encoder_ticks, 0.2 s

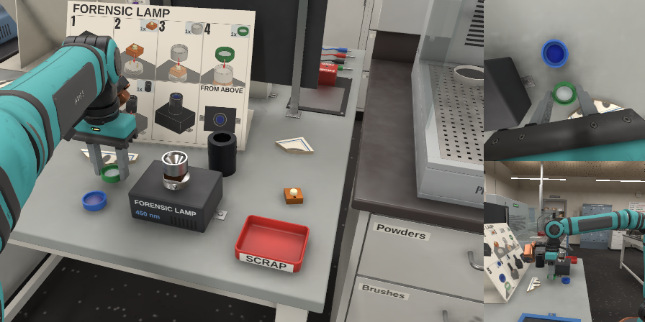R joints -40 7 92 0 81 18, 569 431 33, 0 -1 -100, -38 92 -1, 43. Camera 156 -203 561, 65 50 -57, 62 -79 2
1588,2127,3100,2045,2968,2254,43

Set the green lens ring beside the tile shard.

1588,2128,3115,2046,2950,2254,33
